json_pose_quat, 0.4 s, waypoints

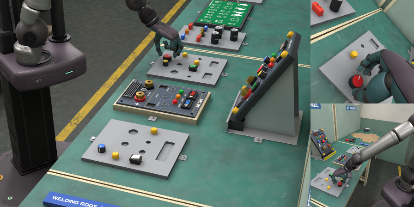R 312 423 43, 0 0 -100, 61 79 0, 38, tips 15 21 124, 24 74 125, 6 74 125, -10 40 66, -21 39 59. Base. Camera 1744 -600 870, -71 48 -51, 56 83 0
{"arm": {"position": [0.312, 0.423, 0.043], "rotation": [0.002, -0.325, -0.946, 0.000], "gripper": 0.038, "thumb": [0.015, 0.021, 0.124], "index": [0.024, 0.074, 0.125], "middle": [0.006, 0.074, 0.125], "ring": [-0.010, 0.040, 0.066], "little": [-0.021, 0.039, 0.059]}, "base": [0.000, 0.000, 0.000]}

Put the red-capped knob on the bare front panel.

{"arm": {"position": [0.312, 0.423, 0.030], "rotation": [0.002, -0.325, -0.946, -0.001], "gripper": 0.013, "thumb": [0.015, 0.028, 0.125], "index": [0.024, 0.065, 0.125], "middle": [0.006, 0.065, 0.125], "ring": [-0.011, 0.040, 0.066]}}
